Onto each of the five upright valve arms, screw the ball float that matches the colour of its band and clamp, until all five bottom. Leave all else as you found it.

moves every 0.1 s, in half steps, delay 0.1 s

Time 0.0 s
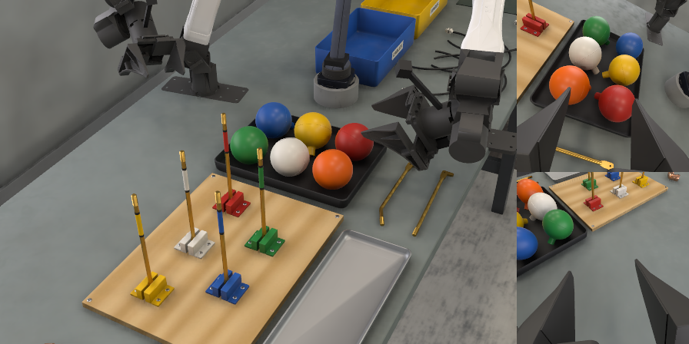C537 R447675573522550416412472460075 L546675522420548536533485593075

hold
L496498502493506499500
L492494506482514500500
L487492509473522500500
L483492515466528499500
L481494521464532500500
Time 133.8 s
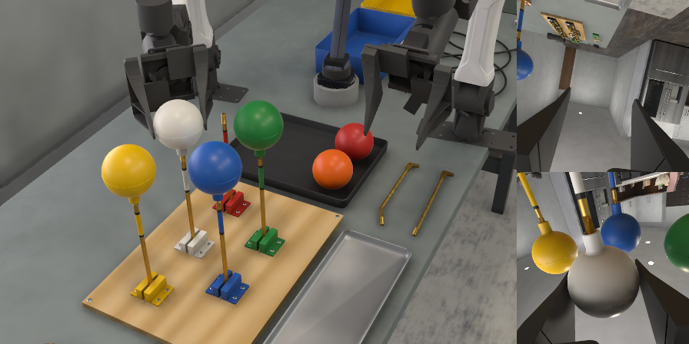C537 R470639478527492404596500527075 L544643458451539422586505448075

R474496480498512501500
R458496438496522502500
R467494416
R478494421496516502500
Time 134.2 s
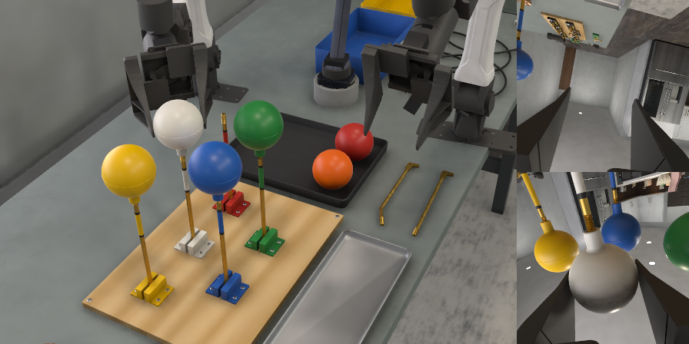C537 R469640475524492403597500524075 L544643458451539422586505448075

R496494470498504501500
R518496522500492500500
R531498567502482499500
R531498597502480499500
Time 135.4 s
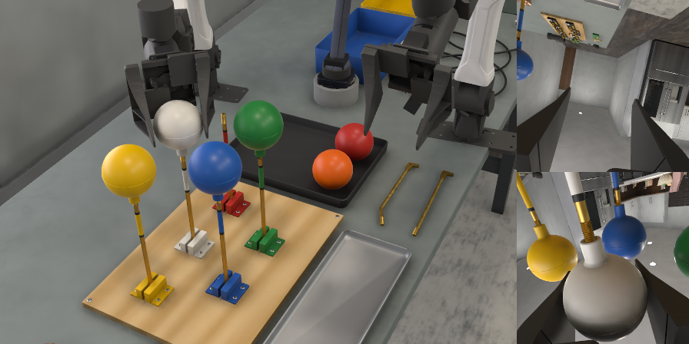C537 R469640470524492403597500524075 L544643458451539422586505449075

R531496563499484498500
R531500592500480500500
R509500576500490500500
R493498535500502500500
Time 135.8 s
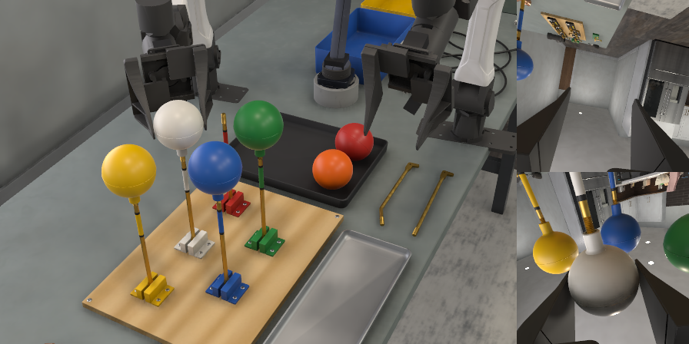C537 R469639478527492404596500527075 L544643458451539422586505449075

R473496478498512501500
R458494438496522502500
R468492418
R477492422496516502500
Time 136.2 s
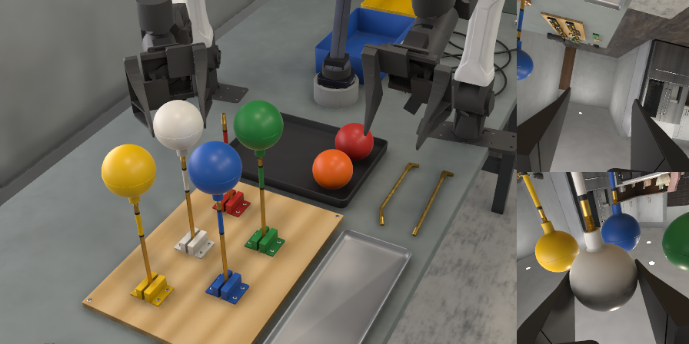C537 R468640476525492403597500525075 L544643458451539422586505448075

R498492470498504501500
R521494519500492500500
R531496563500484500500
R529498593502482499500
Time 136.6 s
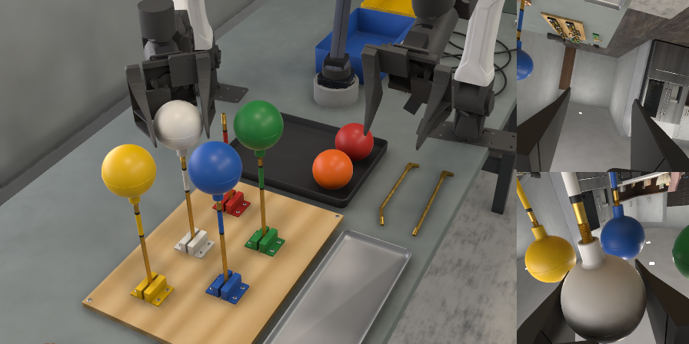C537 R471639472527492404596500527075 L544643458451539422586505449075

R508498579500490500500
R492496538498500501500
R475494477496512502500
R458492434496522502500
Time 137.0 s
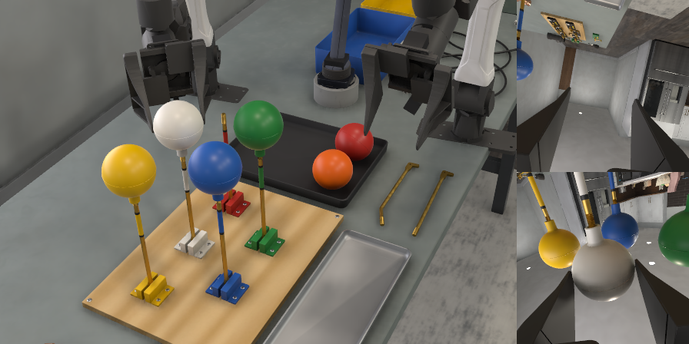C537 R468640481525493404597500525075 L544643458451539422586505448075

R469490412
R479490419496516502500
R499490467498504501500
R522492518497490499500
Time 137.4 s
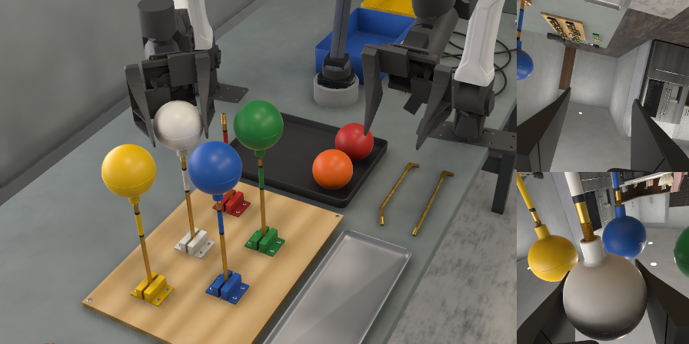C537 R469640470524493403597500524075 L544643458451539422586505449075

R535494561499482498500
R532496589500480500500
R511498575500490500500
R496496536498500501500
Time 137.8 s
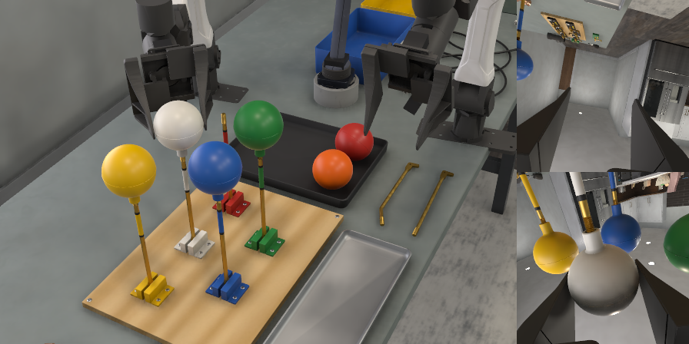C537 R470639478527493404596500527075 L544643458451539422586505449075

R476494479496512502500
R459492440496522502500
R462490429
R467490438
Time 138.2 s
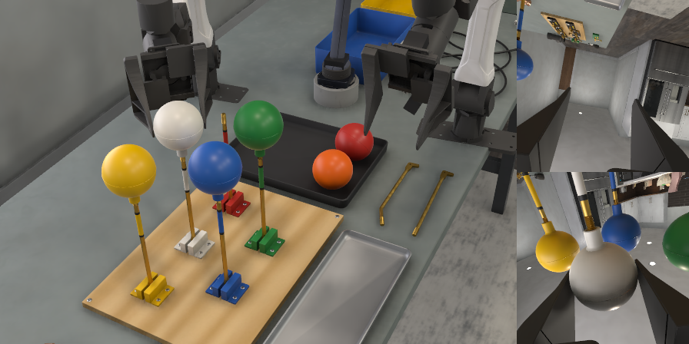C537 R468640476524493403597500524075 L544643458451539422586505448075

R465490462
hold
hold
hold
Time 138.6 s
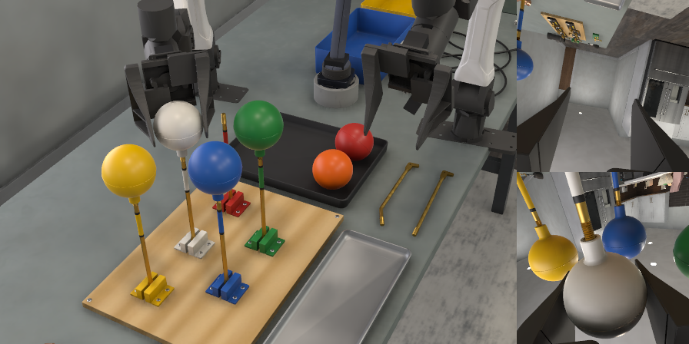C537 R469640471524493403597500524075 L544643458451539422586505449075

R491494500498504501500
R518496518497492499500
R532496551499482498500
R530498581500480500500
R510498573500490500500
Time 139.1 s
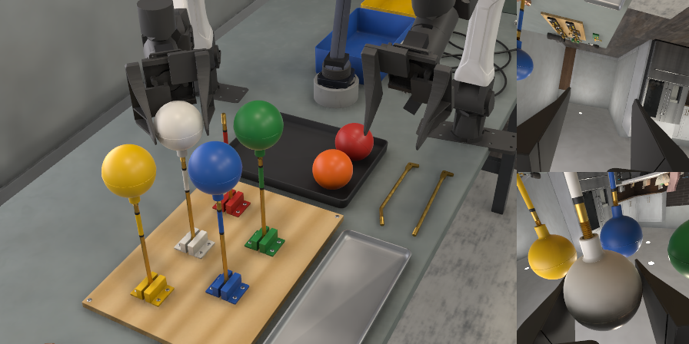C537 R470640475527492404596500527075 L544643458451539422586505449075

R492496538498502501500
R473492482498514501500
R457490441496522502500
R466488419
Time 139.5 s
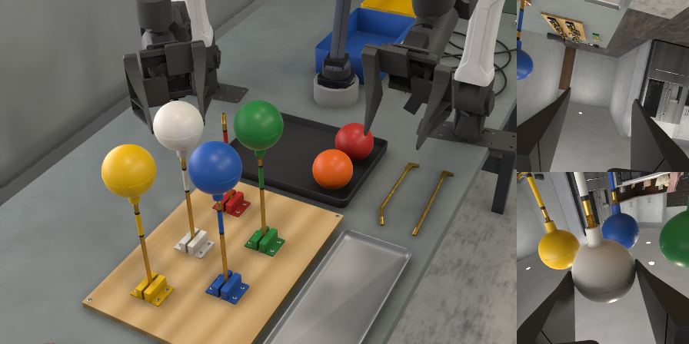C537 R468640479525493403597500525075 L544643458451539422586505448075

R478488421495516503500
R496490466496504502500
R517490516497492499500
R531494561499484498500
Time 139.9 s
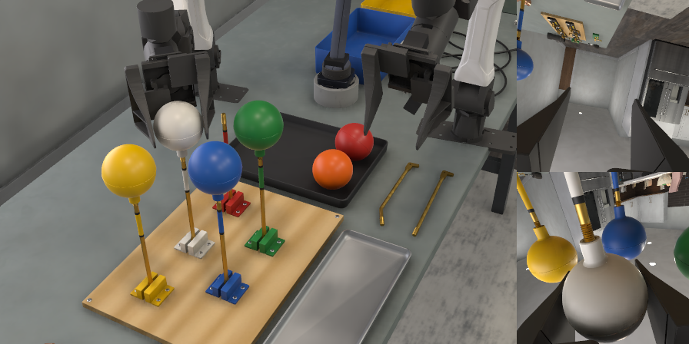C537 R470640471525492404597500525075 L544643458451539422586505449075

R530498590502482499500
R507500577500490500500
R491500536498502501500
R474498475496514502500
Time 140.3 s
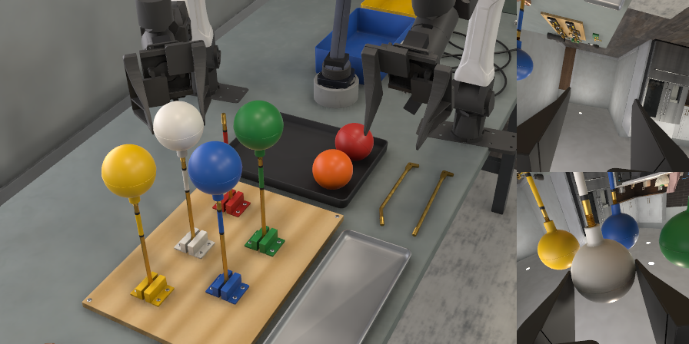C537 R469640481527492404596500527075 L544643458451539422586505449075

R458498434496522502500
R465496412496520502500
R477496420496516502500
R497496468498504501500
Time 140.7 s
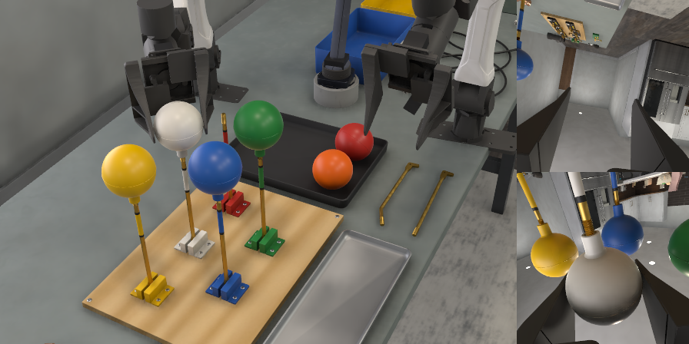C537 R469640472524492403597500524075 L544643458451539422586505449075

R519498520500492500500
R531500563502484499500
R530502590502482499500
R508502574502490499500
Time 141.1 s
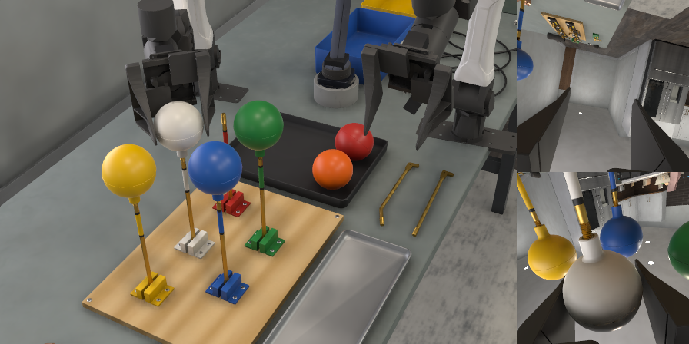C537 R470640475527491404596500527075 L544643458451539422586505449075

R491500536500500500500
R473498478498512501500
R456498439498522501500
R465496417496520502500
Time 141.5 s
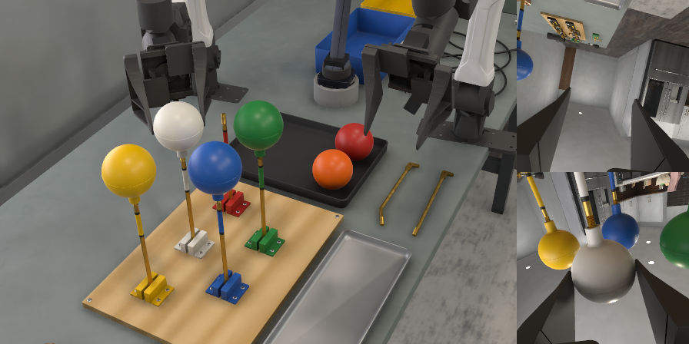C537 R468640479525492404597500525075 L544643458451539422586505448075

R475494419498516501500
R495494464500504500500
R516496514500494500500
R528496560502484499500
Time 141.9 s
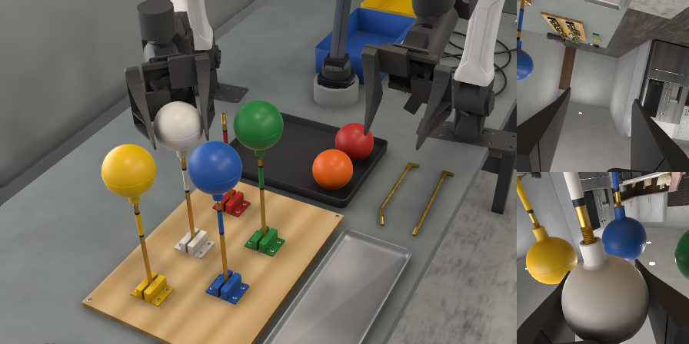C537 R470640470525492404597500525075 L544643458451539422586505449075

R525498590502482499500
R507498577500492500500
R489496537498504501500
R473494478496514502500
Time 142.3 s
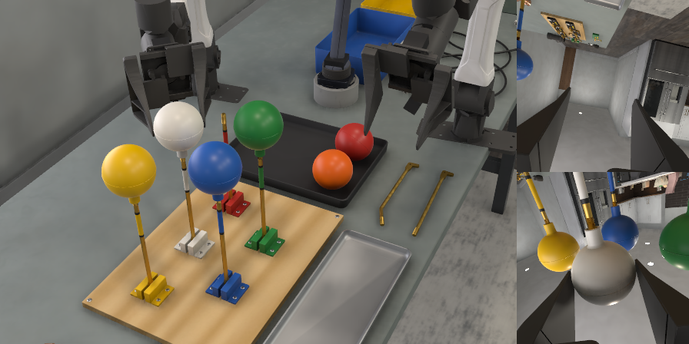C537 R469640480527493404596500527075 L544643458451539422586505449075

R460492438496524502500
R467490416
R476490420496516502500
R497490468496502500500
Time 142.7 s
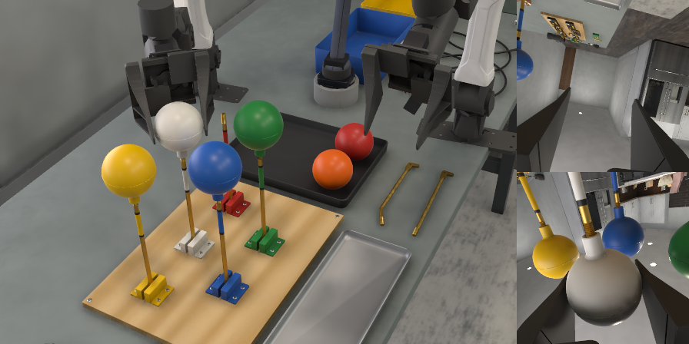C537 R469641472524493403597500524075 L544643458451539422586505449075

R519492520497492499500
R531494563499484498500
R528498591502482499500
R508498574500490500500
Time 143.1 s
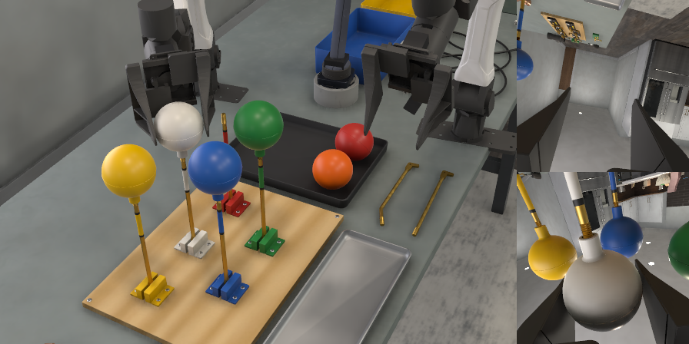C537 R470640475527492404596500527075 L544643458451539422586505449075

R493496535498500501500
R475496477496512502500
R456494435496522502500
R466494414
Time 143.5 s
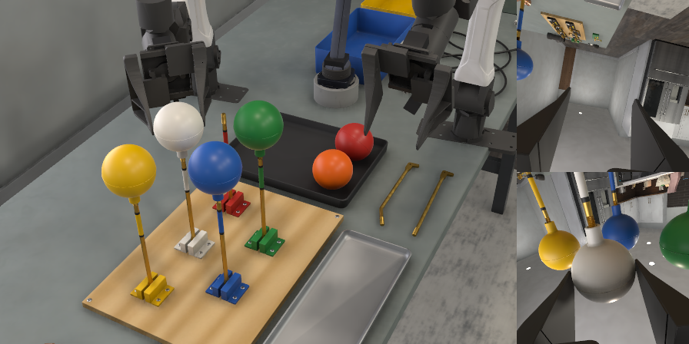C537 R468641479525493403597500525075 L544643458451539422586505448075

R476494420496516502500
R497494468498504501500
R518496518499494498500
R531498561499484498500
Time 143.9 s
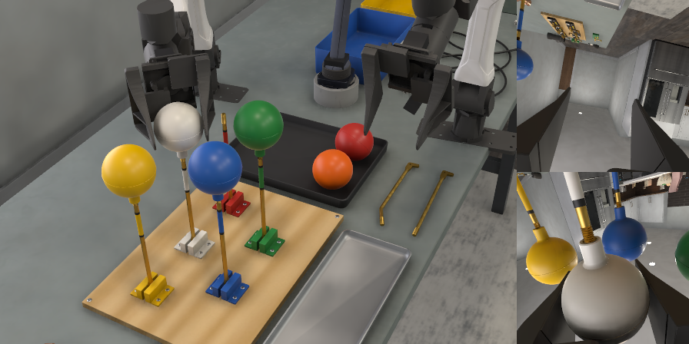C537 R470640470525492404597500525075 L544643458451539422586505449075

R527502589502482499500
R508502574500490500500
R490500534500502500500
R472496476498514501500
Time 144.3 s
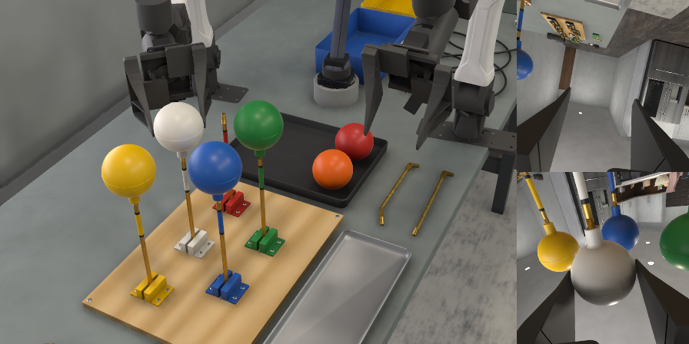C537 R469641480527492404596500527075 L544643458451539422586505449075

R454494436496524502500
R464492415
R476492420496516502500
R495494469498504501500
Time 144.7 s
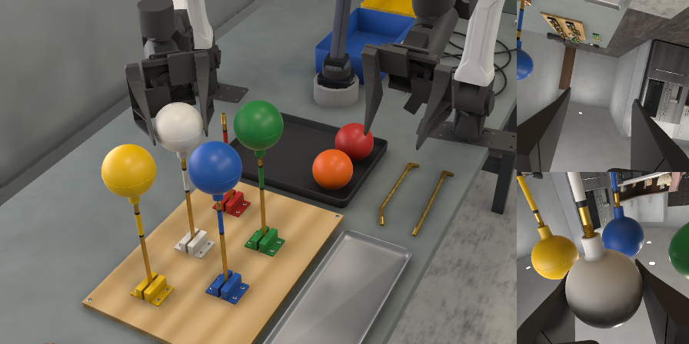C537 R469641472524492403597500524075 L544643458451539422586505449075

R519496520500494500500
R531498565502484499500
R527500594502482499500
R507498577500490500500
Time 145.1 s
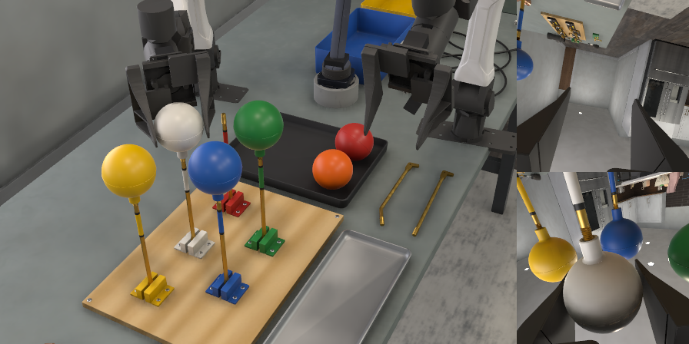C537 R470641475527492404596500527075 L544643458451539422586505449075

R490496534498502501500
R470494477496514502500
R453494438496524502500
R464492415
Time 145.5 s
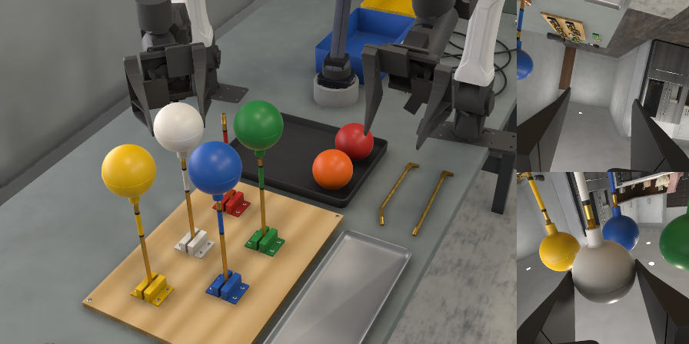C537 R468641479525493403597500525075 L544643458451539422586505448075

R474490421496516502500
R494490470496504502500
R513492522497494499500
R526496565499484498500
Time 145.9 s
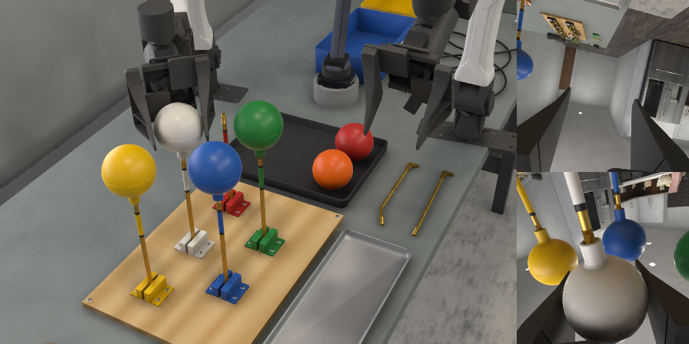C537 R470641470525493404597500525075 L544643458451539422586505449075

R526498592500482500500
R511500575500490500500
R492498533498502501500
R474496475496514502500
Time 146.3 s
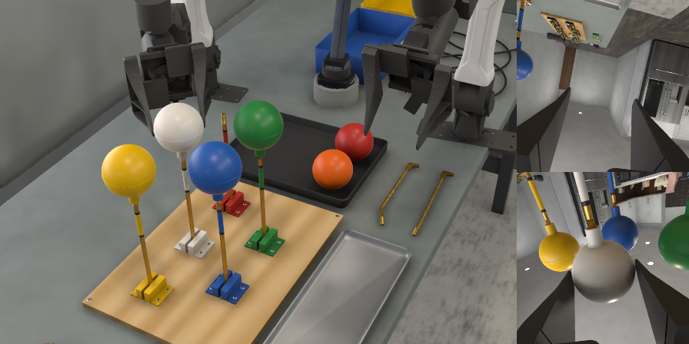C537 R469641481527493404596500527075 L544643458451539422586505449075

R457494437496524502500
R464492424496522502500
R466490437
R462490461
